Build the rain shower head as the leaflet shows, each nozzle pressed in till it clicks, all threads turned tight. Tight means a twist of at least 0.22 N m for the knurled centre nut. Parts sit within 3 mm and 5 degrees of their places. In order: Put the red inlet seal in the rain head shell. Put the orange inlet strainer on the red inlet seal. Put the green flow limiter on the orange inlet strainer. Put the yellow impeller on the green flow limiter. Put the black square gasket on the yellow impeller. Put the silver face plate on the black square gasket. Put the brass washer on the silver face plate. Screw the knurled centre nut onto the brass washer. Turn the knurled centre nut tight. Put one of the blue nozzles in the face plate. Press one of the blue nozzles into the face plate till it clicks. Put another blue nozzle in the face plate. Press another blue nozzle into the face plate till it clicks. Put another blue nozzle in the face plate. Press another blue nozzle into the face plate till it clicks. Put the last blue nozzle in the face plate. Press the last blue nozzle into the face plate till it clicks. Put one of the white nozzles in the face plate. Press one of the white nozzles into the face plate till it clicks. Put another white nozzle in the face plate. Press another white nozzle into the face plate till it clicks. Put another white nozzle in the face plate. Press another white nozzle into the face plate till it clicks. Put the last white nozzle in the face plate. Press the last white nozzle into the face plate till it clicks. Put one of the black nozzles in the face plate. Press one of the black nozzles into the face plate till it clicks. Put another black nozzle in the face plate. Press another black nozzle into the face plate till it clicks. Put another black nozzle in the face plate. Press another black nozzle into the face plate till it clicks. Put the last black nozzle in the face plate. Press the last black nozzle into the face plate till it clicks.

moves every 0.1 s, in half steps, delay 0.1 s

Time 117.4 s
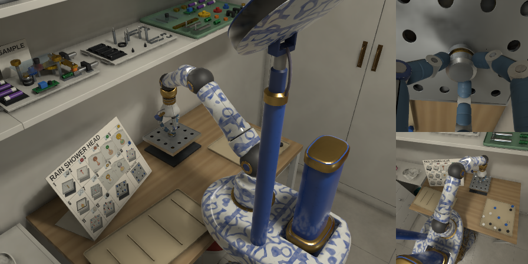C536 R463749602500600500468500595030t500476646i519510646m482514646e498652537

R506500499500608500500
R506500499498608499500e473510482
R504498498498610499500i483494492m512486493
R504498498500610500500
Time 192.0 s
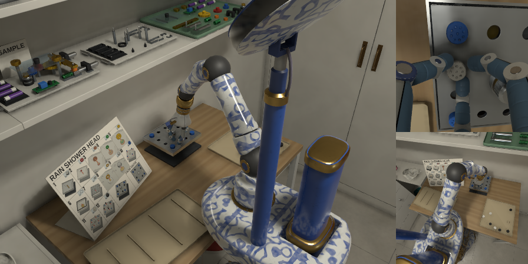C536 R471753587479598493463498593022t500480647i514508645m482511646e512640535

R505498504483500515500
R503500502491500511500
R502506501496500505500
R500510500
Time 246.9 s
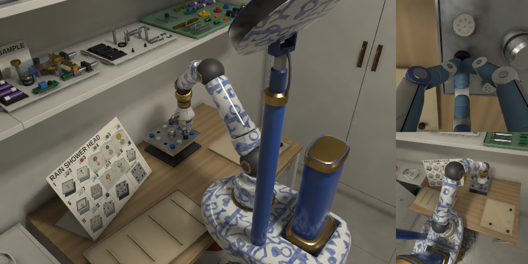C536 R481749595500600500463500593000t500492647i507505647m493505647e506642533

R574478506500522500500t500485500i514507500m487507500
R595478505500528500500i509505500
R602478506500530500500
R604484507500530500500
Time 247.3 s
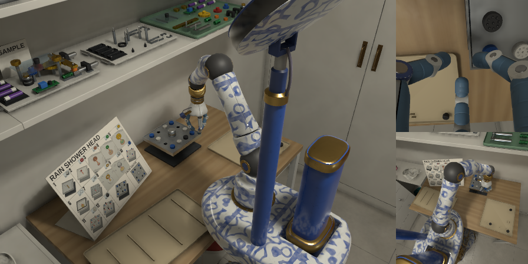C536 R497744596500600500479500598031t500476647i520511647m480511646e513636531

R606492507498530499500
R606502507498530499500
R606508507498530499500
R606514507501530498500
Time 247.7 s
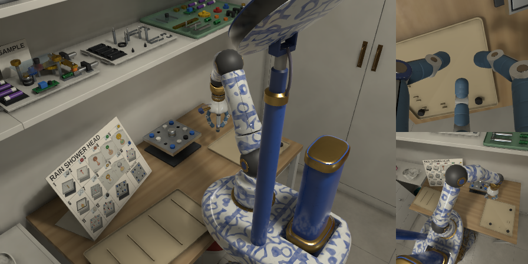C536 R521743597500600500502500600033t500476647i521512647m479512646e522633531

R606520507501528498500
R605524505500528500500
R604526507500530500500
R604526507500530497500
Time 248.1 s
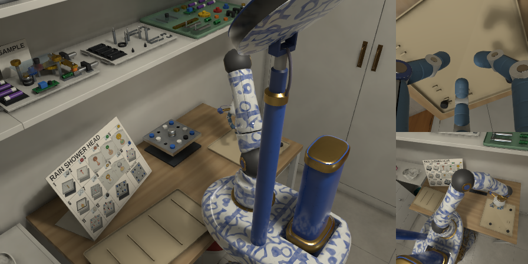C536 R544748599499600500524500597033t500476647i521512647m479512646e529634536

R604526507500528497500
R604528507500528500500
R604526507500530500500e537530534
R602526506501530498500
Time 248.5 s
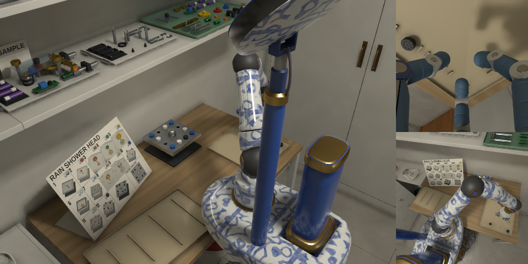C536 R567754600500600499545501589033t500476647i521512647m479512646e538639543

R602526506501528498500
R598524505501528498500
R585522505500524500500
R560516504500518500500
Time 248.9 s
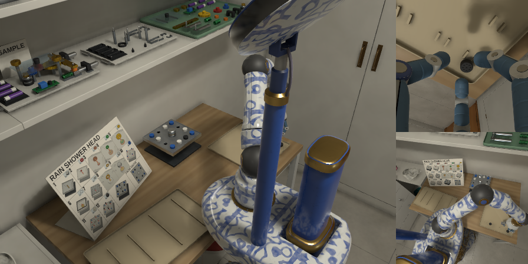C536 R588760601500600499563501578033t500476647i521512647m479512646e547646550

R537510501501510498500
R517504501
hold
hold
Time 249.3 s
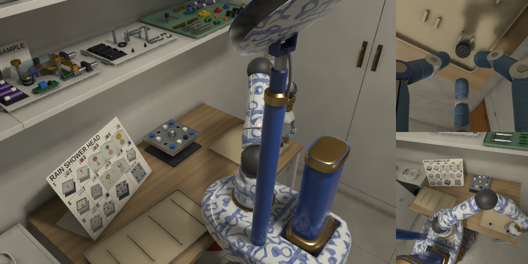C536 R595762601500600499568500573033t500476647i521512647m479512646e552650552

hold
R500510500
R500524500502502501500
R500536503
R502544501
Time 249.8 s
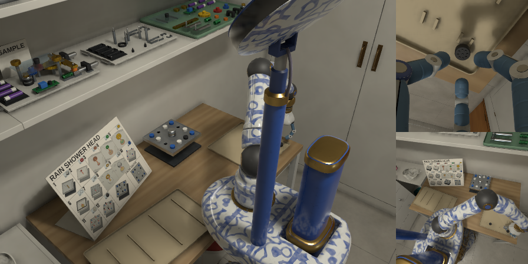C536 R595764602500600500568500573033t500476647i521512647m479512646e553651553

R502540501
R500528500t500503500i497498500m502499500
R498514499t500509500i492496500m507496500
R500506500501498498500t500505500i495497500m509495500
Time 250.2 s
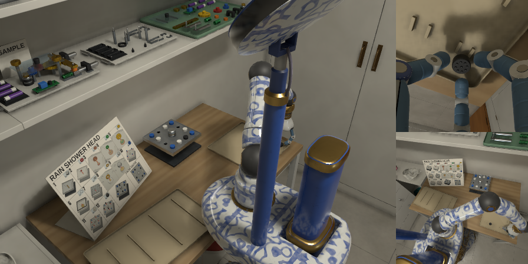C536 R595772602500600500569500573032t500476647i521512647m479512646e555656556

R500502500t500505500i495497500m504498500
R500502500500500500500t500502499i498499499
Rt500505498i494497497m505497497
Rt500505497i494496496m506496496
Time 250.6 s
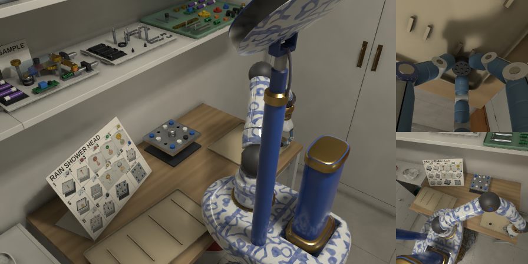C536 R596773602500600500568500573020t500482647i515509647m484509647e555656556

R500502500t500506498i493496497m507496497
Rt500505498i495497498m505497498
hold
Ri494497497m506496497
R500500500t500506497i493496496m508496496
R500488500
R493474499t500505498i494497497m506496497
R468464495500498500500t500504499i496497498m505497498
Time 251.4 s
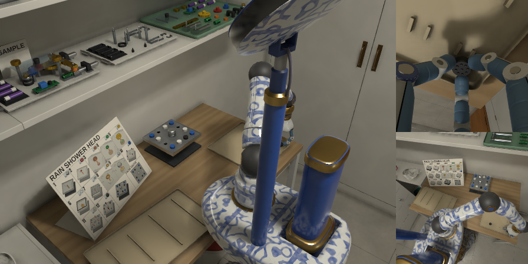C536 R596772602500600500568500573019t500483646i515508646m484509646e554656556

R439458493
R416464491
R400472488
R394476486499498502500t500505498i494497498m506496497
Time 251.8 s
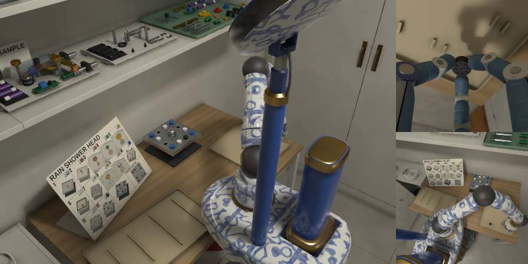C536 R584764601500600501568499574019t500482647i515508646m484509646e546648551

R391476487i495498498m505497498
R393476488499498502500
R393476488
R394476486500498500500i496497498m505496497
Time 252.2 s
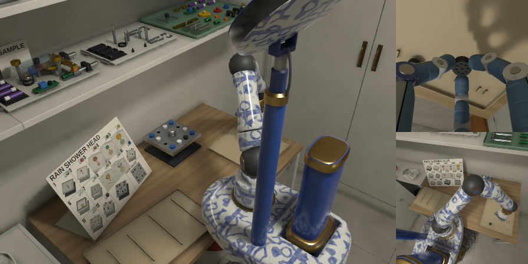C536 R560759598500600501567499575019t500483647i515509646m484509646e533641544

R394476486500496500500
R391476487
R391478487497498500500
R393476488
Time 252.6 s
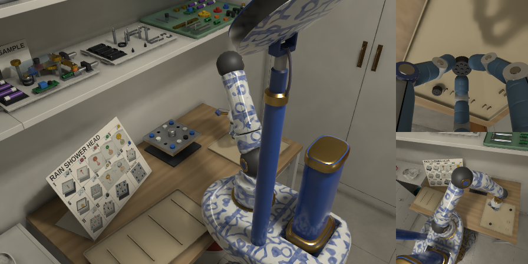C536 R537754595500600501565499576019t500483647i515509646m484509646e522637536

R393476488499498502500
R393476485
R394476486500498500500
R393478488500498500500
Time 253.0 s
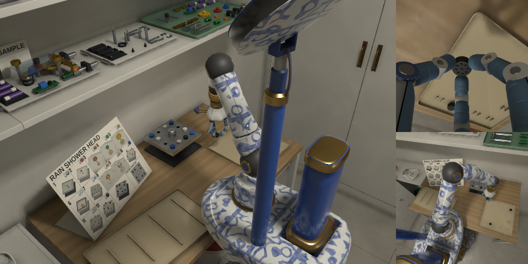C536 R513749592500600500564500577019t500483647i515509646m484509646e512635529

R393478488
R396482487500498503500
R391486487m505497498
R391492487500498500500
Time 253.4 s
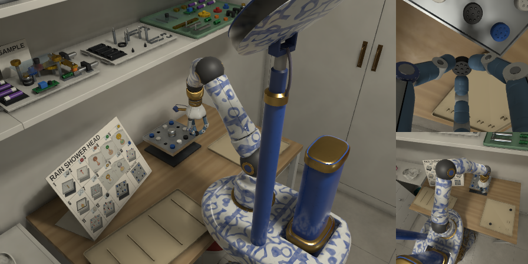C536 R490744589500600500563500577019t500483647i515509646m484509646e504636523

R393496488500496500500e451528488
R401502487
R411506487
R433506491
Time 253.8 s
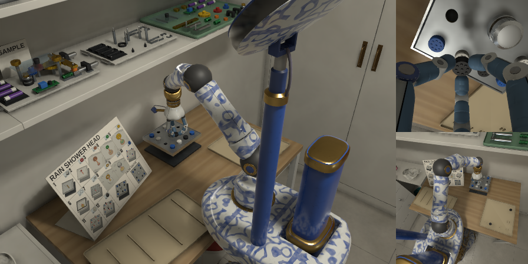C536 R467743587501600500562499579019t500483647i515509646m484509646e494642520

R460504497
R481502498
hold
hold
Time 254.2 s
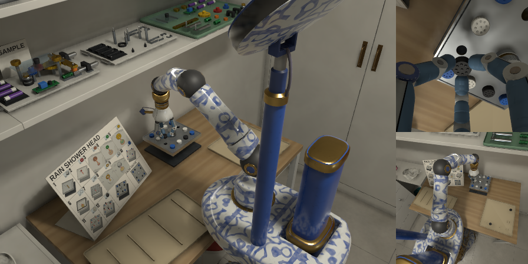C536 R456744585500600500562500579019t500483647i515509646m484509646e490646520

hold
hold
R503508500
R503518500
R500526500
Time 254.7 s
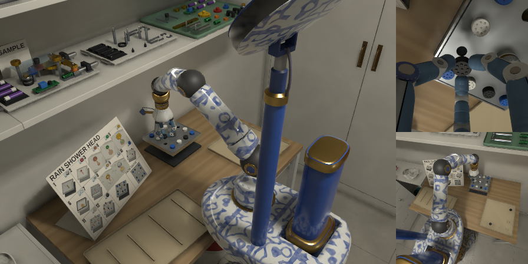C536 R456745585500600500562500579019t500483647i515509646m484509646e490646520

R500530500
R502526501
R502520501
R500516500
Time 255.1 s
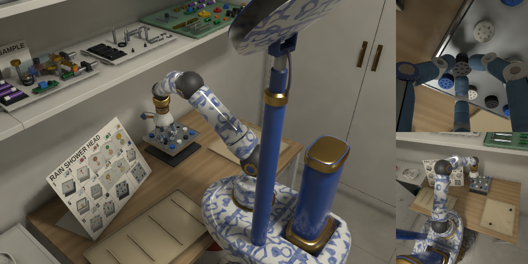C536 R457751586500600500562500579019t500483647i515509646m484509646e488648522

R498512499
R500506500
R500502500
hold
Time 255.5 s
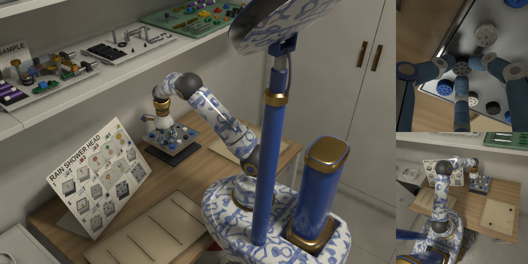C536 R457754586500600500562500579019t500483647i515509646m484509646e488649523

hold
R500500500500498500500t500504498i497498499m504497498
Rt500501500i499499500m501499500
Rt500499500i501500500m499500500
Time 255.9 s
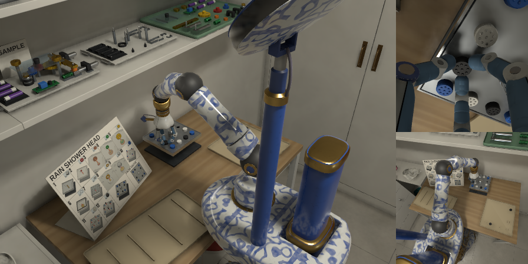C536 R457754586500600500561500579020t500483646i515509647m484509646e488649523

Rt500498500i501501500m499501500
Rt500498500i502501500m498501500
R500498500t500498500i502501500m498501500
R500490500t500496500i504502500m496502500
R500482500t500496500m498501500
R500480500m499501500
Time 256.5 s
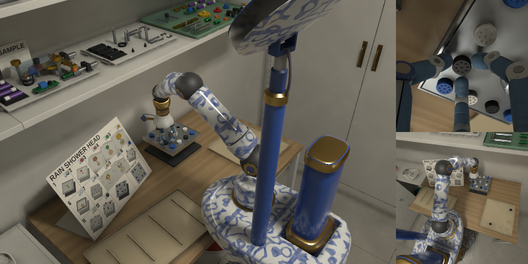C536 R457752586500600500561500579028t500478647i519511647m480511646e488649522

R500482500t500504500i497498500m503499500
R500488500t500506500i495497500m504498500
Rm504498500
R502500501t500506500i495497500m504498500
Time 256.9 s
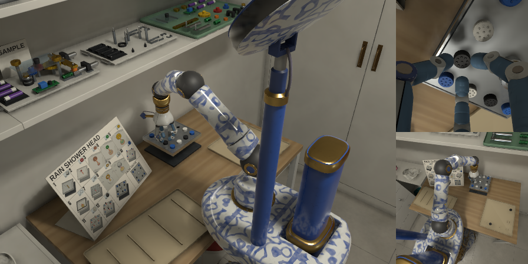C536 R456749586500600500561500579023t500481647i517510647m482510647e489647522

R502502501t500505500i495497500m504498500
Rt500506500i495497500m504497500
Rt500506500i495497500m504497500
Rt500506500i495497500m504497500
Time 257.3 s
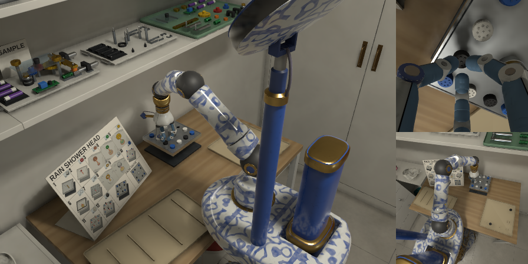C536 R457749586500600500561500579011t500488647i511506647m487508647e489647522

Rt500506500i495497500m505498500
Rt500505500i494497500m505498500
Ri495497499m505497500
R500502500t500503499m505497500
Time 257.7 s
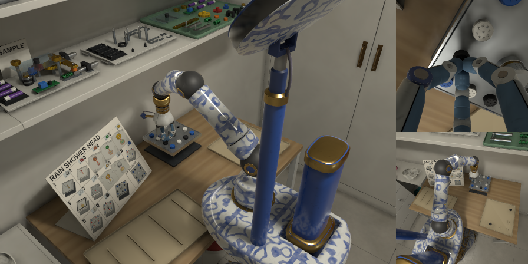C536 R457749586500600500561500579001t500493648i507505648m491505647e489647522

R500510500t500504498i495496497m503498498
R502518501t500506497i493496496m504497497
R502524501t500505497
R501528498t500506497i493495496m505497497
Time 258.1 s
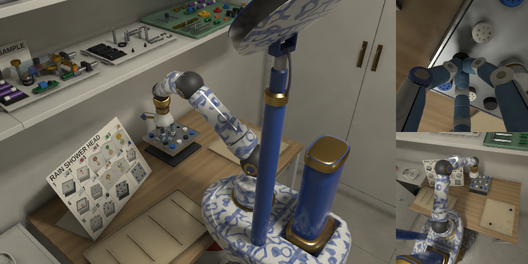C536 R457751586500600501561500579000t500494647i506504648m492504647e488648522

R501530498
hold
hold
R501512498
R503496500t500505498i494495497
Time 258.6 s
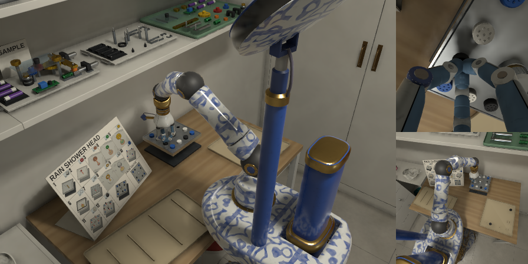C536 R457752586499600501561500579000t500494647i506504647m493504647e488648522

R507486498t500499499i499498498m501500498
R515478497t500489500i508504499m492504500
R541476496500498500500t500483499i514508499m487507500
R569476496500496500500t500485500i514508500m488507501
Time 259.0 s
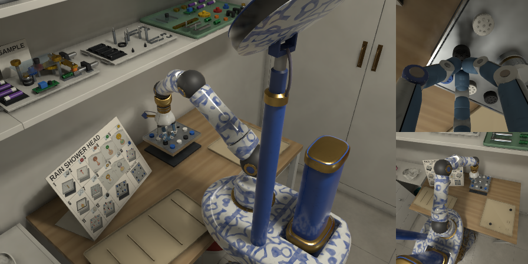C536 R459748585500600500561500579008t500488647i509506646m489506646e490646521

R589476493498494499500
R597478492498492499500
R601484490498492499500
R606492491500492500500
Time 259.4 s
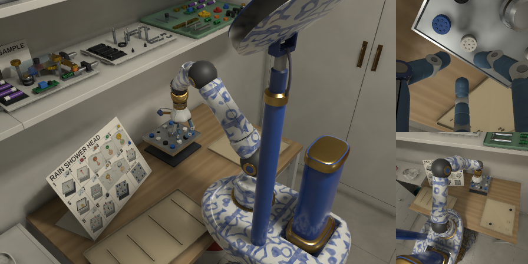C536 R479744584500600500557500582032t500476647i521512647m480512647e499637519

R603500491500494500500
R600508492498494499500
R601516490500494497500
R600520492500494497500
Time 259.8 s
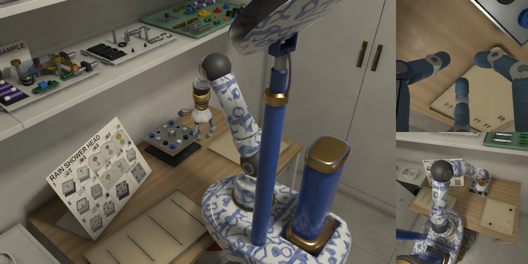C536 R501745582499600500552500585032t500476647i521513647m479512647e510631519

R600522492498494499500
R602526493498492499500
R601526490500492500500
R600526489501494498500
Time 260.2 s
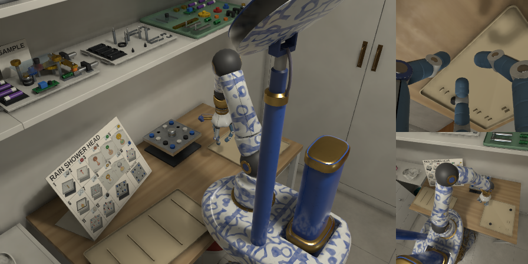C536 R523750579499600499548501588032t500476647i521513647m479512647e519629522

R599526490500494497500
R597528492498494499500
R599526493500494500500
R599524490501494498500
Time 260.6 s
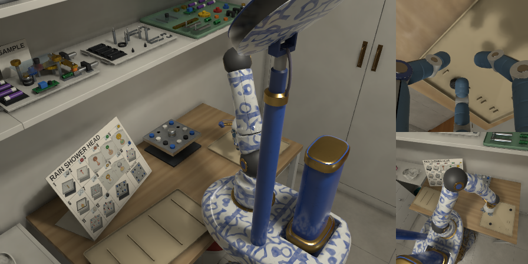C536 R545756577499600499543501590032t500476647i521513647m479512647e528630528

R591524490500494497500
R579522493498494499500
R556516496500496500500
R534508496501498498500
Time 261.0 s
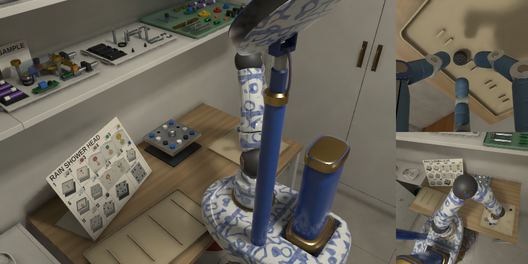C536 R564761575500600499539501592032t500476647i521513647m479512647e538632534

R514502498
hold
R502500501
R500500500
R500502500
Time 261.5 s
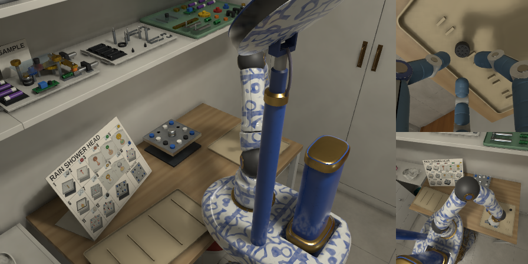C536 R567762575500600500539500592032t500476647i521513647m479512647e541633535

R499512502
R499522502
R500536500
R500544500502500501500
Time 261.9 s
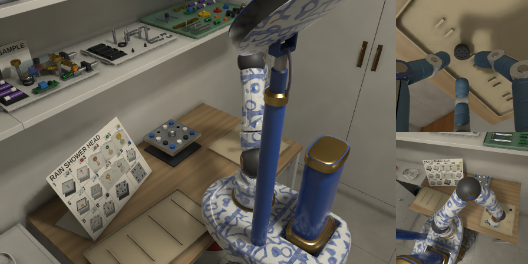C536 R567764575500600500539500592032t500476647i521513647m479512647e541634537

R499540502
R500528500t500503500i498498500m503498500
R500514500t500506500i493496500m505497500
R500506500500498500500i491495500m505497500
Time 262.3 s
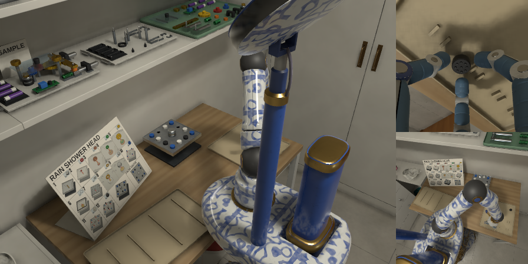C536 R567772575500600500539500592031t500476647i521512647m480512647e544639543

R500502500t500506500i495497500m505497500
R500500500500500500500t500502499i499499499m502499499
R500502500t500504498i496497497m506496497
Rt500507496i491495495m509494494
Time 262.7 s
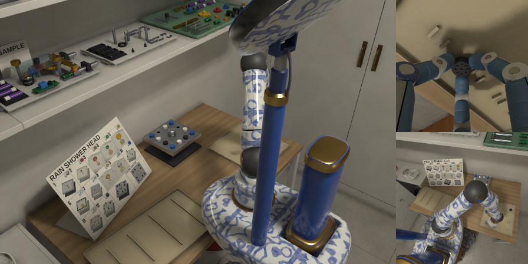C536 R567773575500600500538500592021t500482647i516509647m484510648e544639543

Rt500505498i494497497m506496497
hold
hold
R500488500i495497498
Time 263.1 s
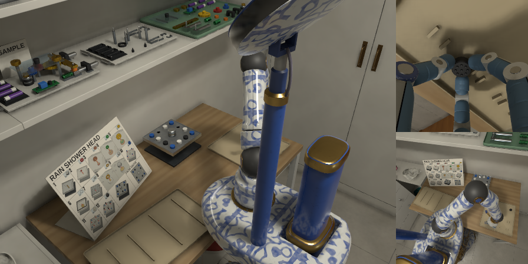C536 R567774575500600500538500592020t500482646i515509646m484509646e545639543

R497474500
R478462508500502500500
R455456518500504500500
R431456530500506500500
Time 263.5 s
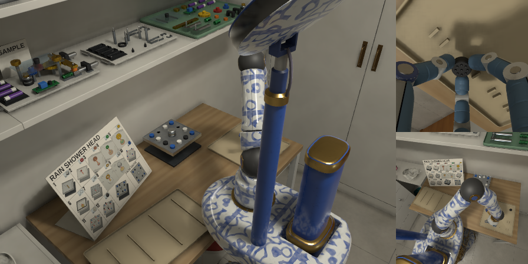C536 R564767577500600500539500592020t500482647i515509646m484509647e542637540

R418460537500506500500e433492481
R411466540500506500500e435498485
R408466540500508500500
R411466540500508500500t500505498i494497497m507496497
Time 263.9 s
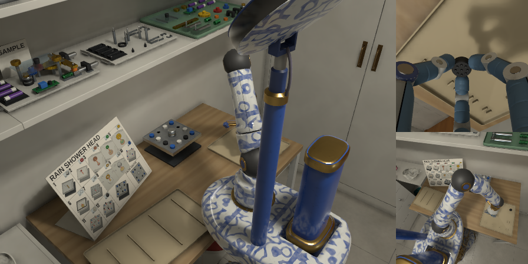C536 R546759585500600500544500590020t500482647i515509646m484509647e529634536

R411466540500506500500
R411466540499506502500t500506498i493496497m507495497
R409466539499508502500
R411466540502508501500t500506497m508495496
